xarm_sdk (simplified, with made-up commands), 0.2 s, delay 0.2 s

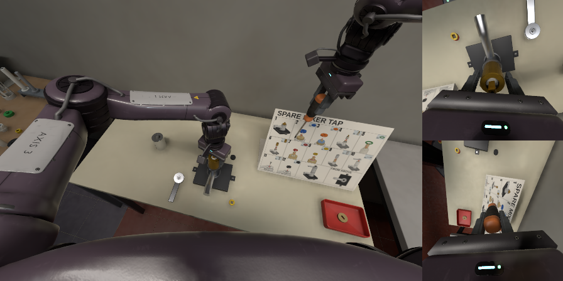R 500 -323 382, 0 0 -100, 100 2 0, 29. L 446 -13 142, 0 0 -100, 54 84 0, 58. Base. Head 0 55. Camera 129 -2 735, 57 0 -82, 0 -100 0
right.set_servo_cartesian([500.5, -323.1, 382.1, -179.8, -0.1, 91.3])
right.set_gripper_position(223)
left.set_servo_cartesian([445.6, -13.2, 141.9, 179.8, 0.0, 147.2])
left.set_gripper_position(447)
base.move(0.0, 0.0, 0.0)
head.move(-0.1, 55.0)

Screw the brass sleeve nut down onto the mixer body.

right.set_servo_cartesian([500.4, -323.1, 382.8, -179.9, -0.1, 91.3])
right.set_gripper_position(0)
left.set_servo_cartesian([445.3, -13.4, 142.3, 179.8, -0.1, 147.3])
left.set_gripper_position(280)
base.move(0.0, 0.1, 0.0)
